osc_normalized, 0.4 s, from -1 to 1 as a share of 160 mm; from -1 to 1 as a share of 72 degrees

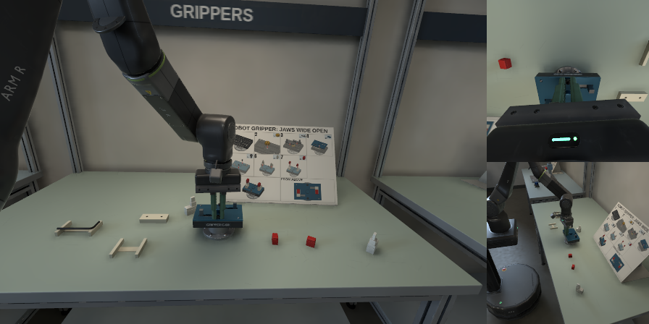R 511 -215 77, 0 0 -100, -16 99 0, 9. Base. Camera -1 -278 396, 95 0 -32, 1 -100 4

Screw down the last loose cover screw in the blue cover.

[-0.002, -0.002, -0.001, 0.003, 0.000, -0.651, 0.99, 0.000, 0.000, 0.000]
